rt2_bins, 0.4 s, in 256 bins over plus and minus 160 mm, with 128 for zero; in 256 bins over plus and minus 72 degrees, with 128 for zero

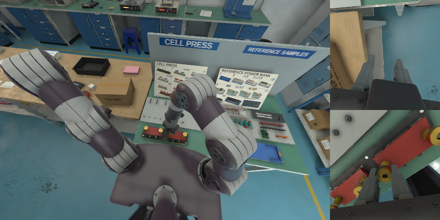R 285 24 918, 0 1 -100, -49 -87 -1, 25. L 269 411 989, 15 -10 -98, -96 23 -17, 39. Base. Camera 9 14 1639, 52 9 -85, 16 -99 0

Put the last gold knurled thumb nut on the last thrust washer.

0 127 127 128 128 128 37 205 128 128 128 128 128 128 149 128 128 128
